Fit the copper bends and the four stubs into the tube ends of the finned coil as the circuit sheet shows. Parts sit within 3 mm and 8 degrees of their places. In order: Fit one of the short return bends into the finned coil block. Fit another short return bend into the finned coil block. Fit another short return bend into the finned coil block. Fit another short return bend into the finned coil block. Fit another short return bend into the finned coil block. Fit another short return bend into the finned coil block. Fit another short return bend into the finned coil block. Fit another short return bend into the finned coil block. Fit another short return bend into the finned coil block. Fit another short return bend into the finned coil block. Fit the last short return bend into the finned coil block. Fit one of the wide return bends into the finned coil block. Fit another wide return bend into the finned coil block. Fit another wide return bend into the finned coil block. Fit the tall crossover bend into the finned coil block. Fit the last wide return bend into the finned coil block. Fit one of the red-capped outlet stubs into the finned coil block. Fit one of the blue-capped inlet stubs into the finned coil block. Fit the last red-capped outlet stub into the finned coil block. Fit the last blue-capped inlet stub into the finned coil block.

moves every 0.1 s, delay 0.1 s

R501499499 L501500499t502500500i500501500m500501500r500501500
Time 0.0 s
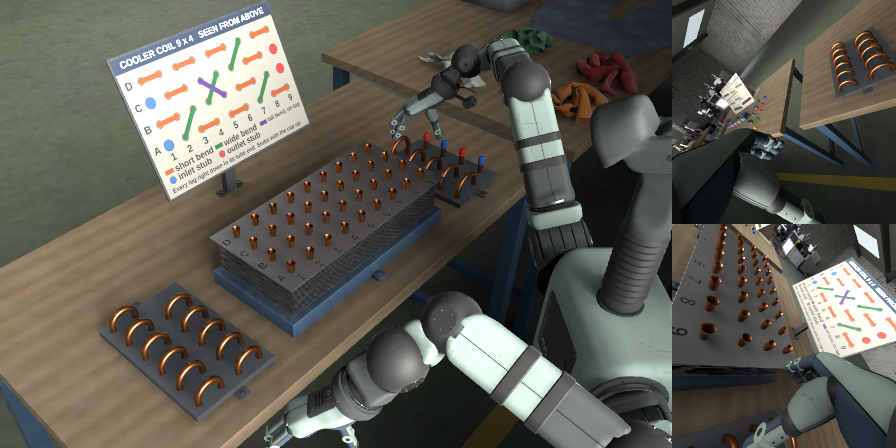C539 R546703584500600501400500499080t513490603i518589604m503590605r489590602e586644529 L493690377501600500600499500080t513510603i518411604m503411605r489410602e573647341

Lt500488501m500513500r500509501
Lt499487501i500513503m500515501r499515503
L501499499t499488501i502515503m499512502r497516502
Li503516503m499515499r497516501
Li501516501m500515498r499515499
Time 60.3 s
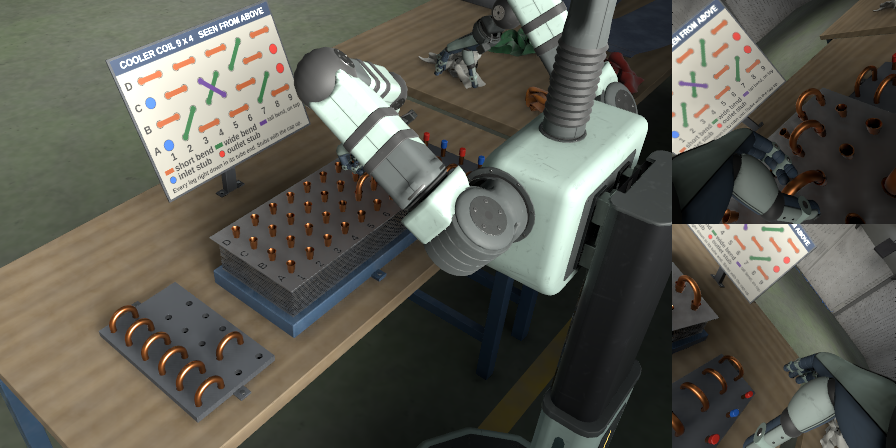C539 R569679609500600500424500565080t513490603i518589604m503590605r489590602e577595543 L515701545523597507572488431023t513501604i517466596m504465594r492473557e497612474

Lt502496501
Lt500497500
Lt499498500
L500498499
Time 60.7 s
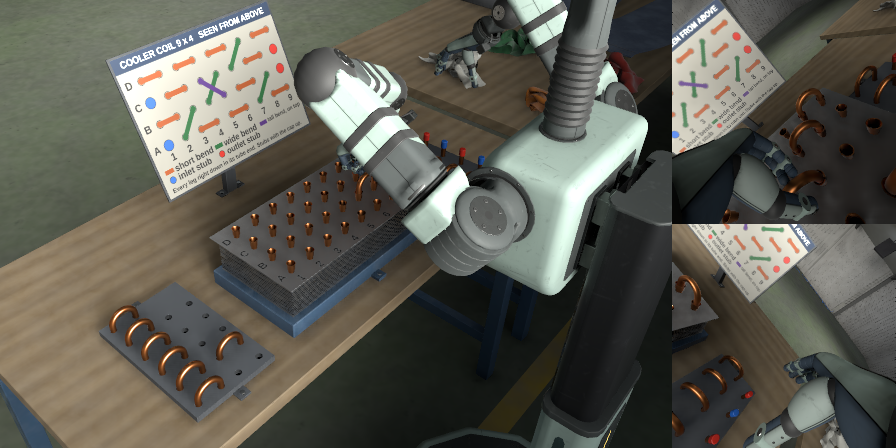C539 R569679609500600500424500565080t513490603i518589604m503590605r489590602e577595543 L515701545523597507572488431019t514497605i517466597m504465594r492473557e497612474

L500492499
L500484498
L497481493
L492482487e492493482
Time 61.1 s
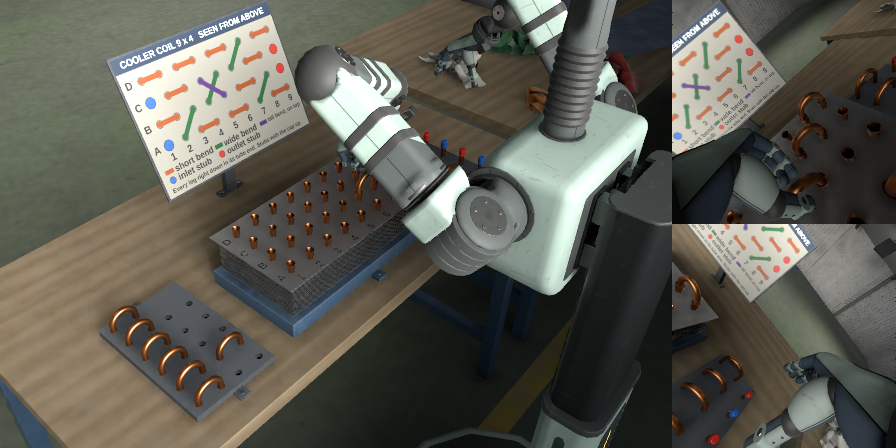C539 R569679609500600499424500565080t513490603i518589604m503590605r489590602e577595543 L515698545523597507572488431017t513496604i517466597m504465594r492473557e498610472

L483484475
L474486465501500501500
L468489458
L467492456
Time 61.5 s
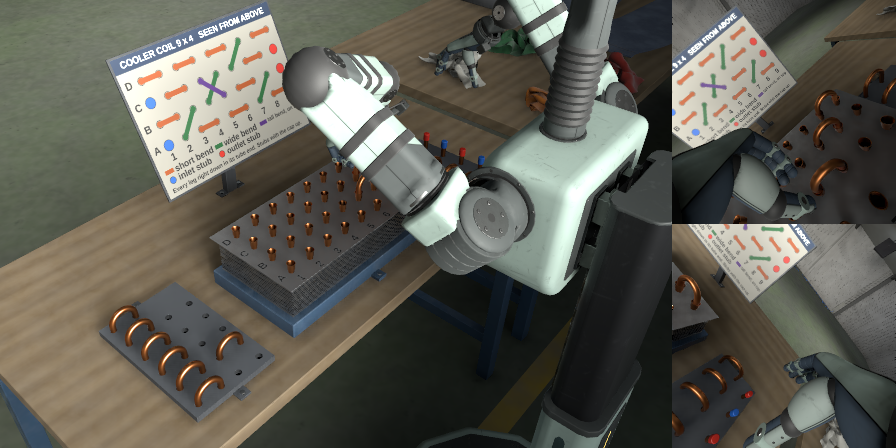C539 R569679609500600499424500565080t513490603i518589604m503590605r489590602e577595543 L508691536522597508572489431017t513496604i517466597m504465594r492473557e493607460

L467495456500499501500e481506448
L468498457500499502500e483511447
L468501457
L467503457501500502500
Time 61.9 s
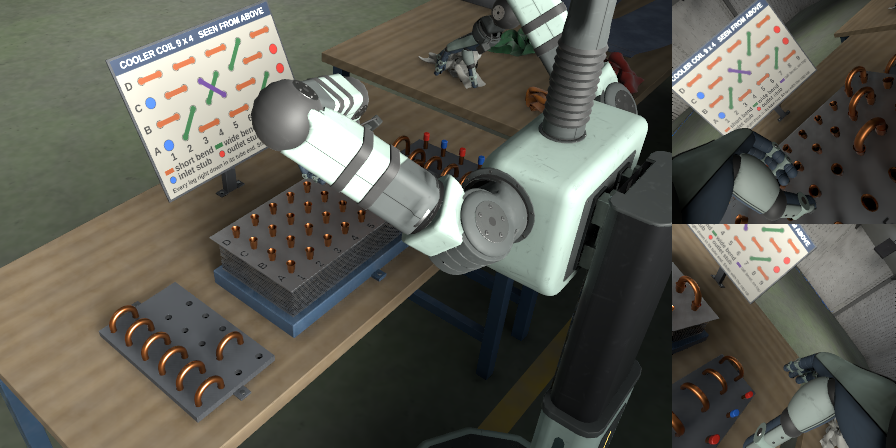C539 R569679608500600500424500565080t513490603i518589604m503590605r489590602e577595543 L493689517521597509573491432017t513496604i517466597m504465594r492473557e485608438

L467506456
L467509457500499501500
L468512458500499501500
L469515459501499502500
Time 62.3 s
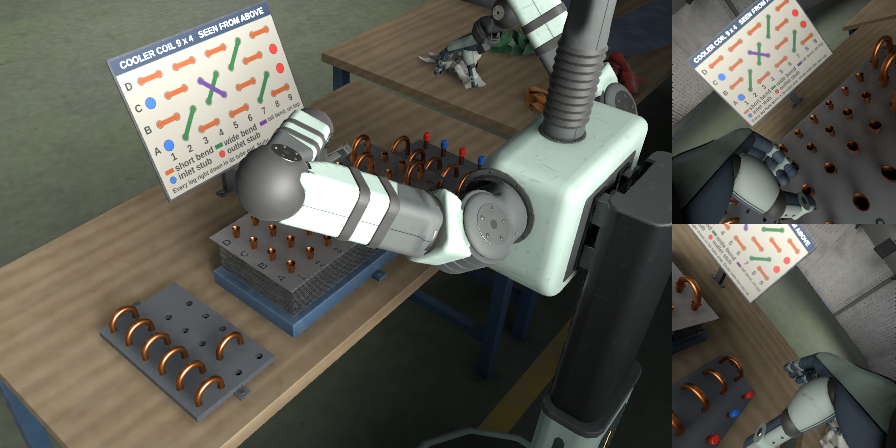C539 R569679608500600500424500565080t513490603i518589604m503590605r489590602e577595543 L479692499519598511573493432017t513496604i517466597m504465594r492473557e482618413

L470518460
L470520461500499502500
L471523462
L472527463500500502500
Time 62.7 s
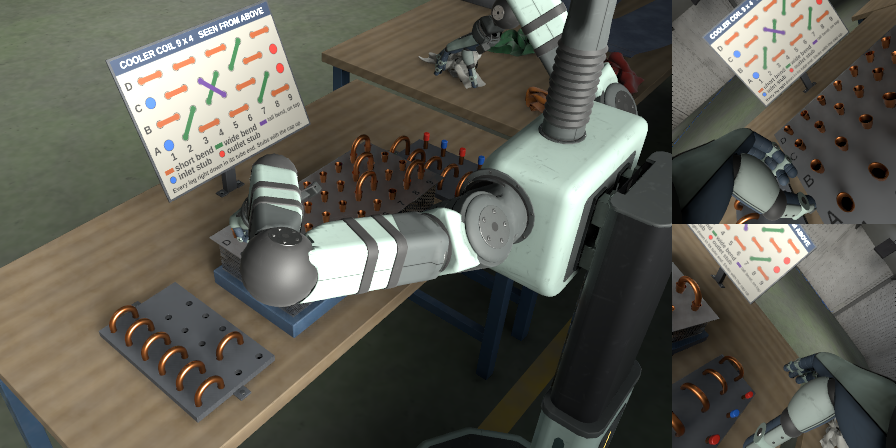C539 R569679608500600500424500565080t513490603i518589604m503590605r489590602e577595543 L465699482517598512574496433017t513496604i517466597m504465594r492473557e485633394

L474531465501500502500
L476535468
L481537474
L485537480500500501500
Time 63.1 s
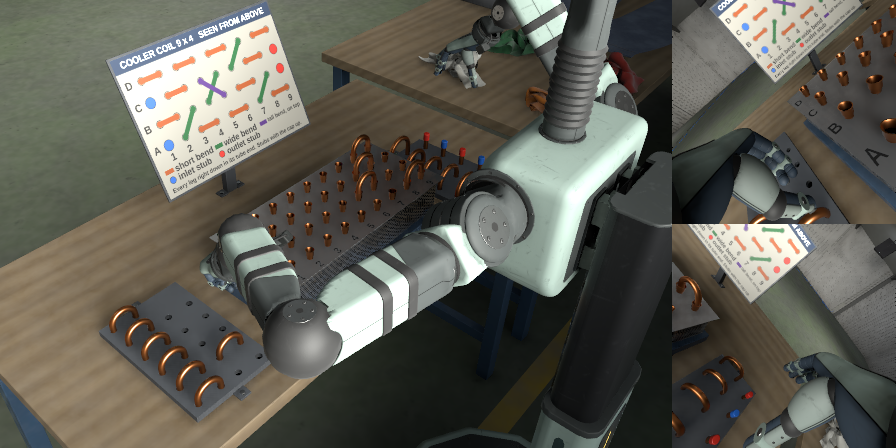C539 R569679608500600500424500565080t513490603i518589604m503590605r489590602e577595543 L454712467515598513574498433017t513496604i517466597m504465594r492473557e492649383

L492530488
L497521494500499501500
L500510498
hold
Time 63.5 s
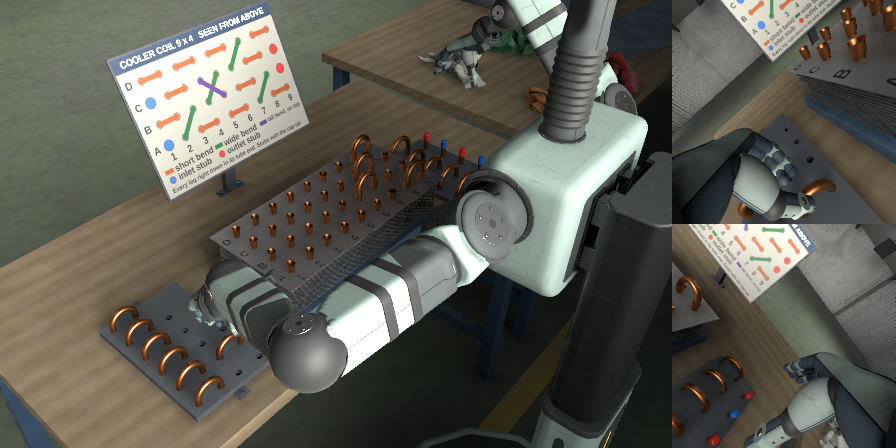C539 R568679608500600500424500565080t513490603i518589604m503590605r489590602e577595543 L449726461514598513575498433017t513496604i517466597m504465594r492473557e493652382

hold
hold
hold
L502499501
L503498502
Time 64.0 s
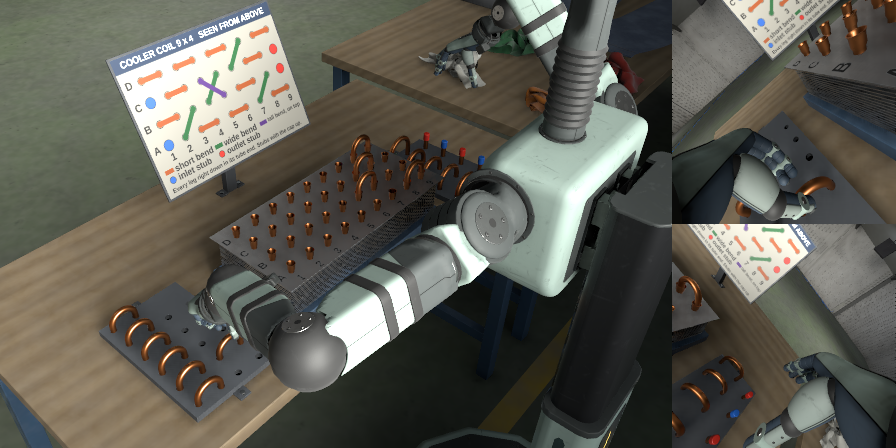C539 R568679608500600500424500565080t513490603i518589604m503590605r489590602e577595543 L449727461514598514575499434017t513496604i517466597m504465594r492473557e493652382

hold
L502498501
L502499500
hold
hold
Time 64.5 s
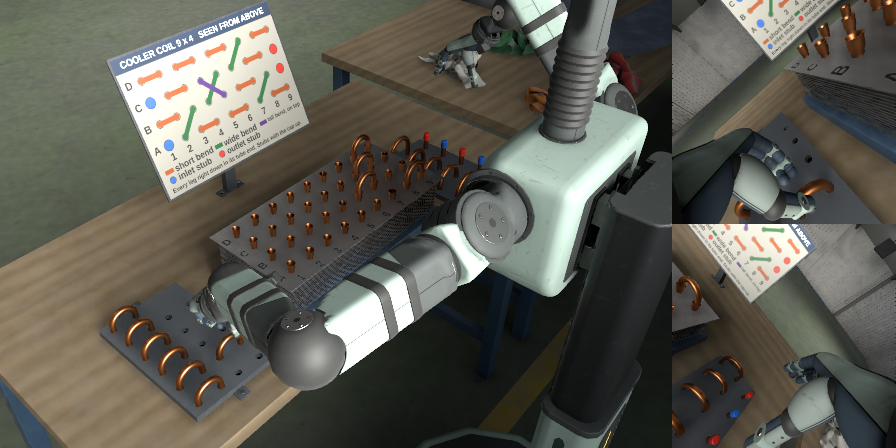C539 R568679608500600500424500565080t513490603i518589604m503590605r489590602e577595543 L449726462514598514575499434017t513496604i517466597m504465594r492473557e492651382

L501502500
L501505500
L502508499
L502510499
L503509498
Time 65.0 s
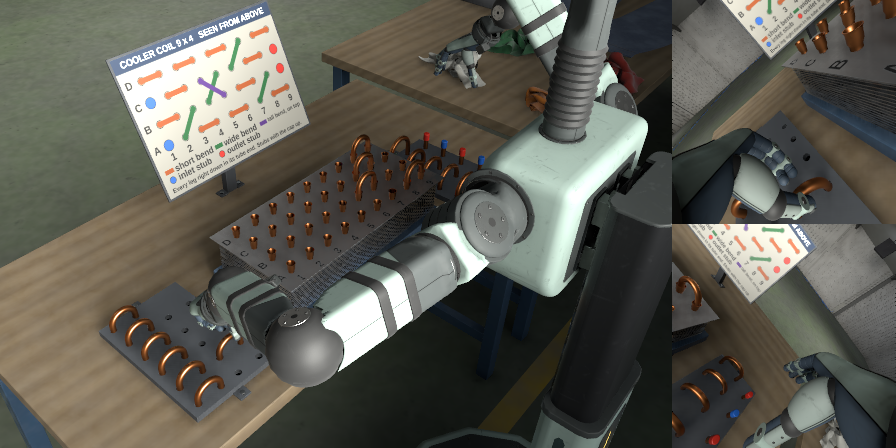C539 R568679608500600500424500565080t513490603i518589604m503590605r489590602e577595543 L449729462514598514575499434017t513496604i517466597m504465594r492473557e492651383

L503506498
L503504498
L502501499
hold
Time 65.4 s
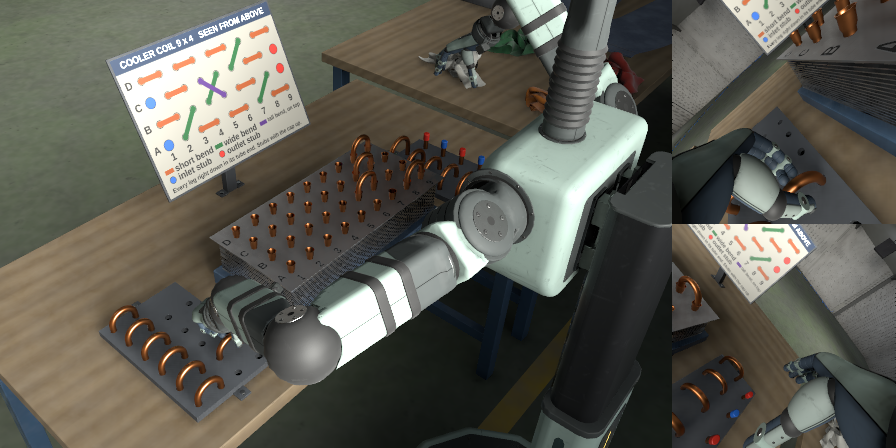C539 R568679608500600500424500565080t513490603i518589604m503590605r489590602e577595543 L450732461514598514575499434017t513496604i517466597m504465594r492473557e491651383

hold
Lt499489500
hold
Lt499490500
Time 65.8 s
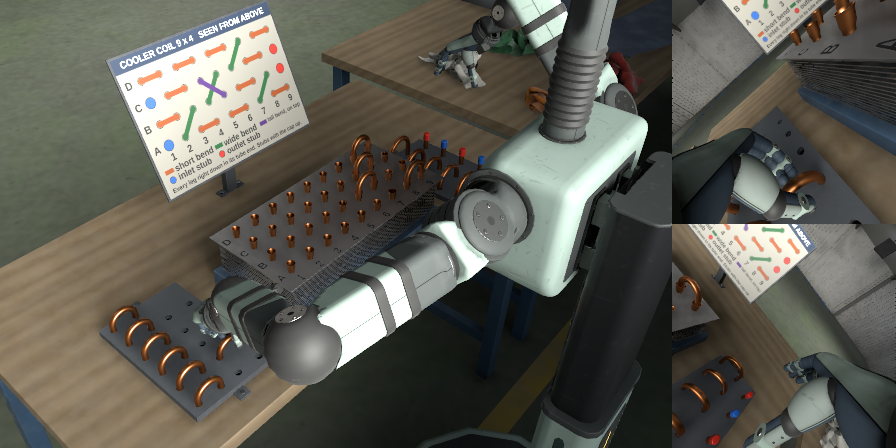C539 R568679608500600500424500565080t513490603i518589604m503590605r489590602e577595543 L450732461514598514575499434016t513494604i517466597m504465594r492473557e491651383

Lt500492500
Lt500493500i500500501
hold
Lt499494500
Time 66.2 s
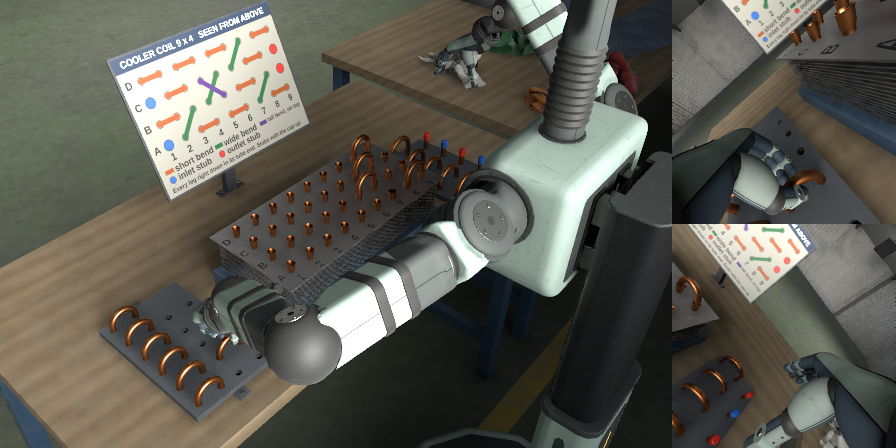C539 R568679608500600500424500565080t513490603i518589604m503590605r489590602e577595543 L450732461514598514575499434007t512485605i517465598m504465594r492473557e491651383

Li500502499m500502498
Lt499494500i500503498
Lm500503497
Lt500494500m500504497
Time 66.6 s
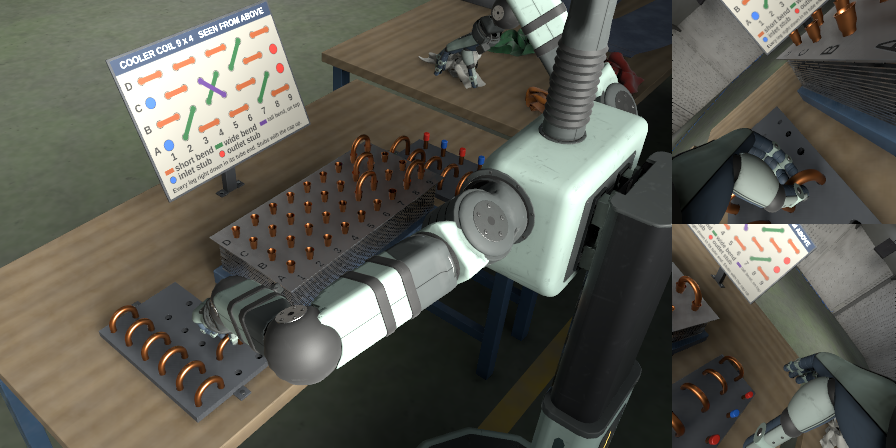C539 R569679608500600500424500565080t513490603i518589604m503590605r489590602e577595543 L450732461514598514575499434007t512484605i517465598m504465594r492473557e491651383

hold
hold
hold
L501493500
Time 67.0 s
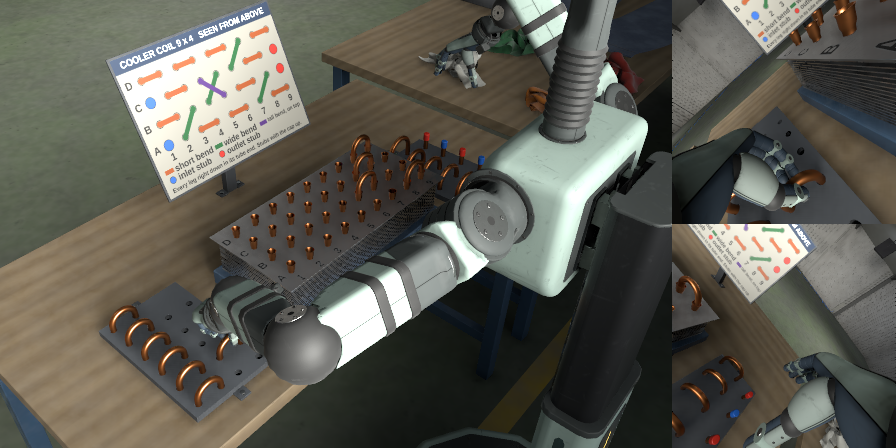C539 R568679608500600500424500565080t513490603i518589604m503590605r489590602e577595543 L450732461514598514575499434007t511485606i518465598m504465594r492473557e491651383

L501487500
L502477500
L503467501
L505456503
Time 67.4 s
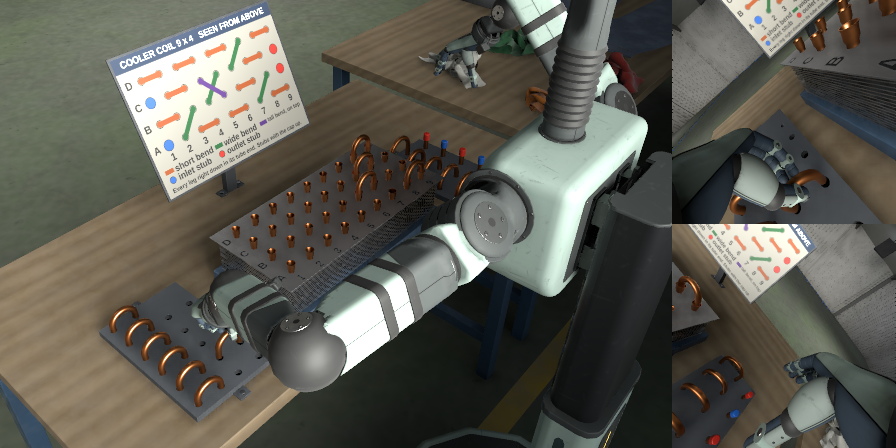C539 R568679608500600500424500565080t513490603i518589604m503590605r489590602e577595543 L450727461514598514575499434007t511485606i518465598m504466594r492473557e493653381

L508449505
L513448510
L518450515
L523455522
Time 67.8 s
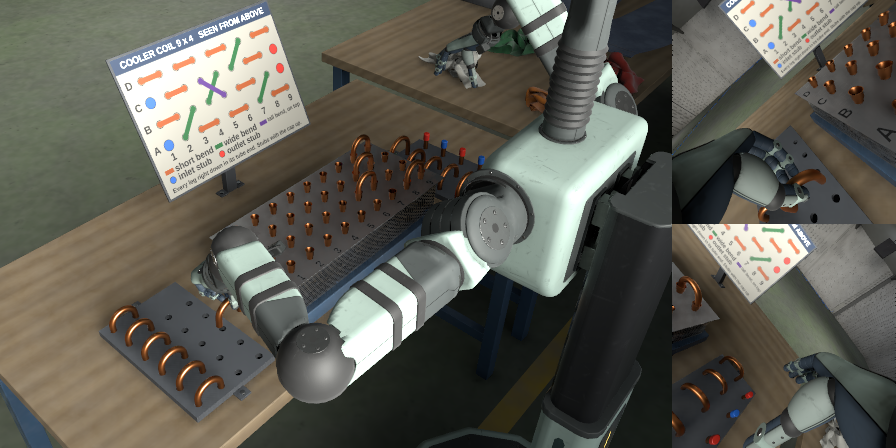C539 R568679608500600500424500565080t513490603i518589604m503590605r489590602e577595543 L453708463513598514575499434007t511485606i518466598m504466594r492473557e495653380

L529461527
L534470531
L537477534
L538484537500500501500e486457533
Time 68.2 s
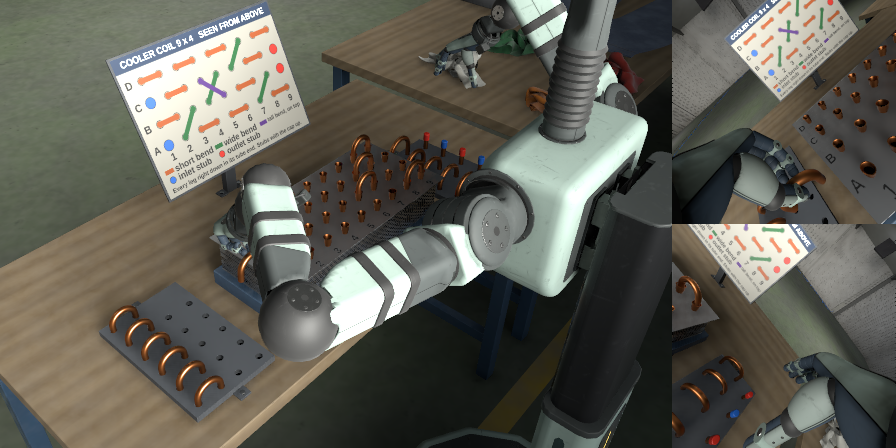C539 R568679608500600500424500565080t513490603i518589604m503590605r489590602e577595543 L464691474513598513575499434007t511485606i518466598m504466594r492473557e490640386

L540488538e487458542
L541493539
L540496539
L540499539
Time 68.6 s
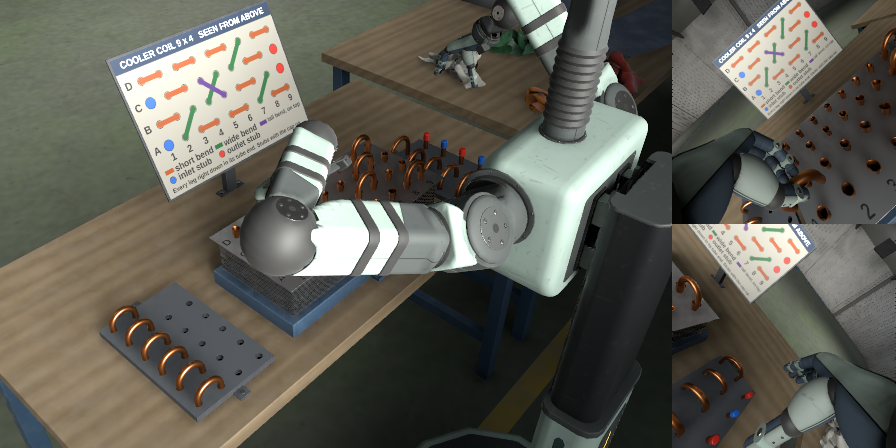C539 R568679608500600500424500565080t513490603i518589604m503590605r489590602e577595543 L480686490512598513575499434007t511485606i518466598m504466594r492473557e485621403

L541500538
L541502538501500500500
L541503538e514480568
L540505538e518487567
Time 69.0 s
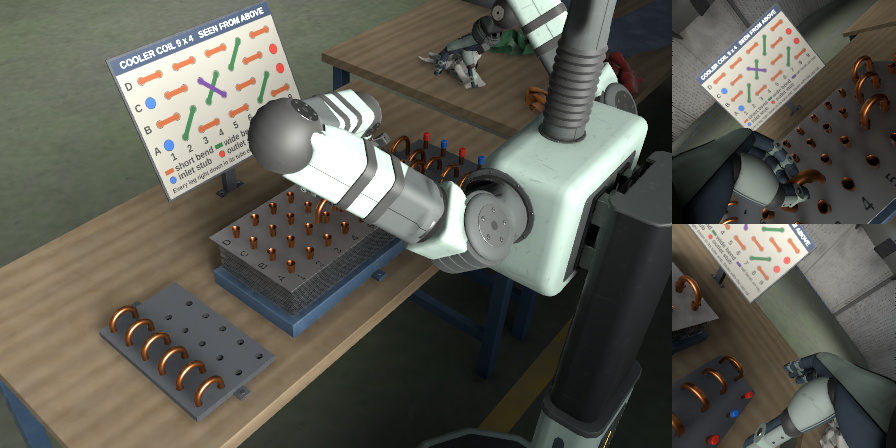C539 R569679609500600500424500565080t513490603i518589604m503590605r489590602e577595543 L497687507512598513575499434007t511485606i518466597m504466594r492473557e487606431

L538507537501500499500
L532508531
L525509524
L515511513
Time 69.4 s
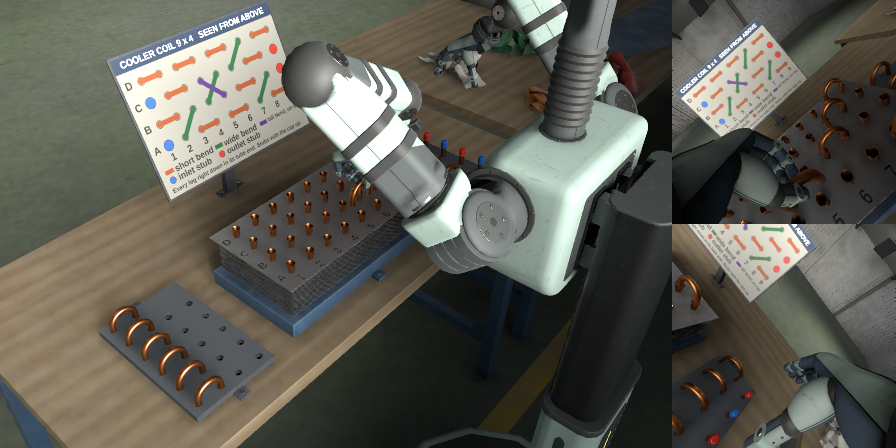C539 R569679609500600500424500565080t513490603i518589604m503590605r489590602e577595543 L512690523513598513575499434007t511485606i518466597m504466594r492473557e496601457

L506511504
L501507499
hold
hold
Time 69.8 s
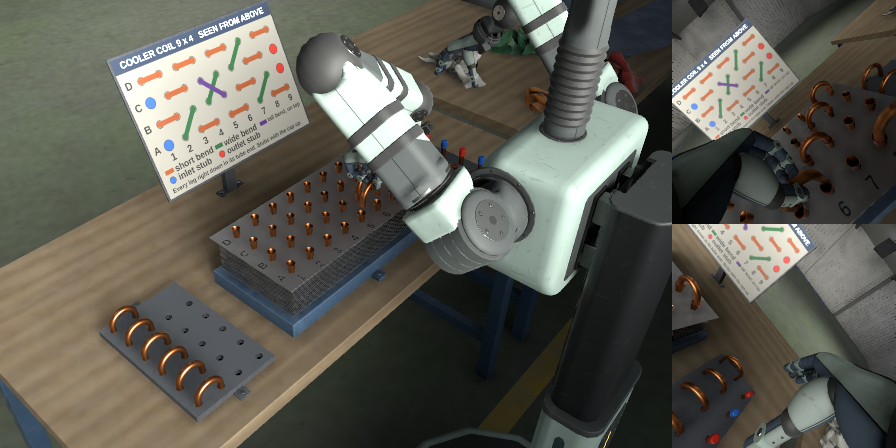C539 R569679609500600500424500565080t513490603i518589604m503590605r489590602e577595543 L516694527513598514575499434007t511485606i518466597m504466594r492473557e499603465

hold
hold
hold
L499499498
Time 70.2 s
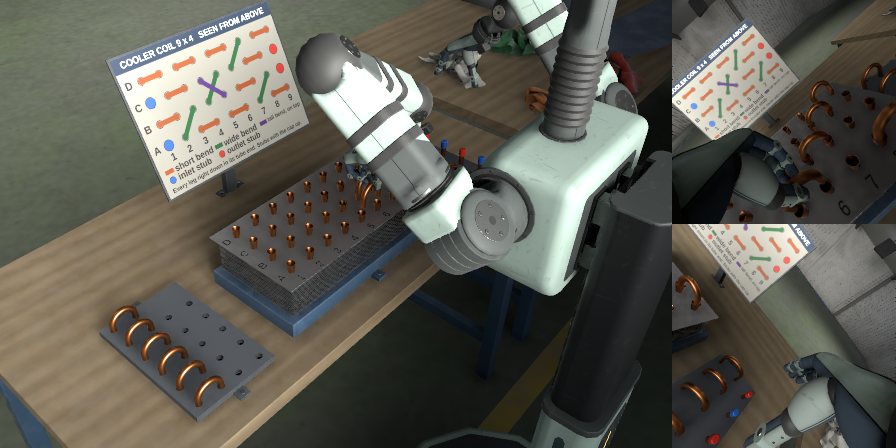C539 R569679609500600500424500565080t513490603i518589604m503590605r489590602e577595543 L516694527513598514575499434007t511485606i518466597m504466594r492473557e498603465

L499500497
hold
hold
hold
L500501499499501499500
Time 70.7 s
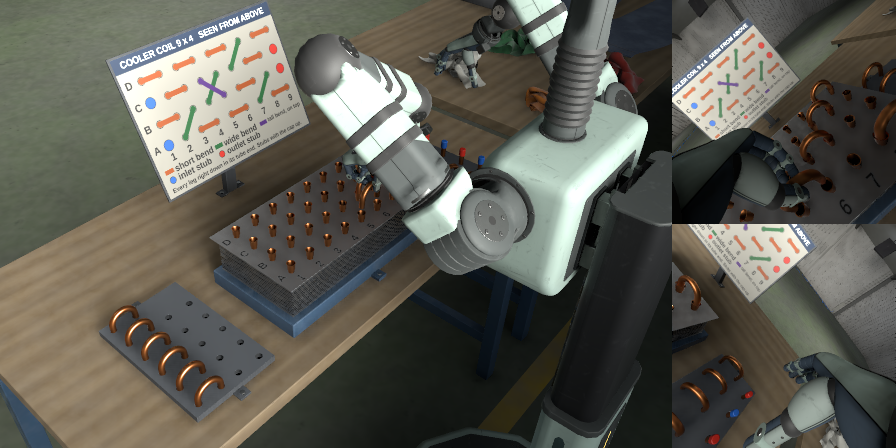C539 R569679609500600500424500565080t513490603i518589604m503590605r489590602e577595543 L516694527513598514575499434007t511485606i518466597m504466594r492473557e498603464

L499503500498502497500
L498504500497503495500
L498504499497503495500
L500505499
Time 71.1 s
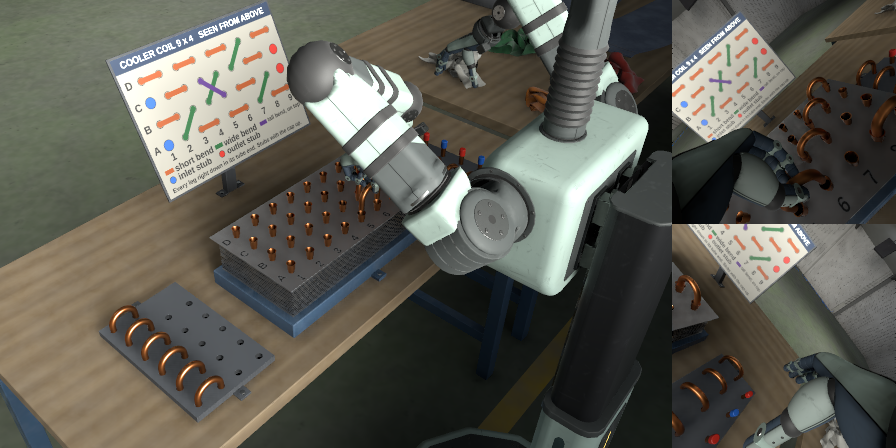C539 R569679609500600500424500565080t513490603i518589604m503590605r489590602e577595543 L516696527518598510572493431007t511485606i518466597m504466594r492473557e495605463

L501506499
L502506499
L501506499
L500507499
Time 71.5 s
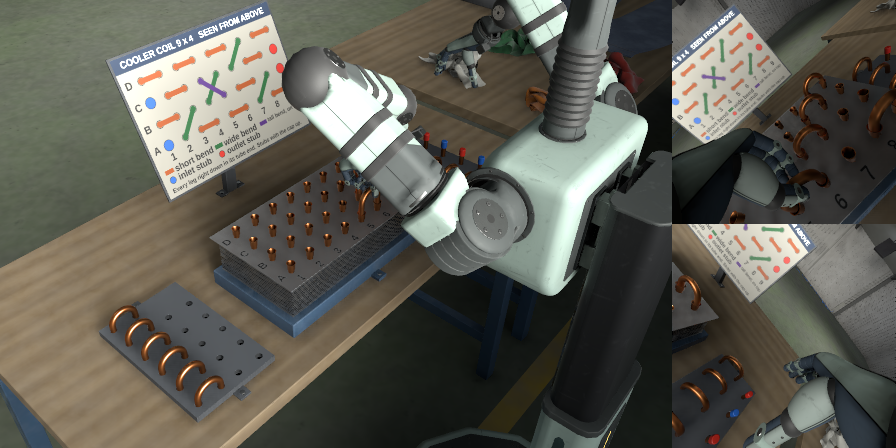C539 R569679609500600500424500565080t513490603i518589604m503590605r489590602e577595543 L516699527520598509572492431007t511485606i518466597m504466594r492473557e494607463

L500507499
L499504499499500499500
L499501499498500497500
L500500499
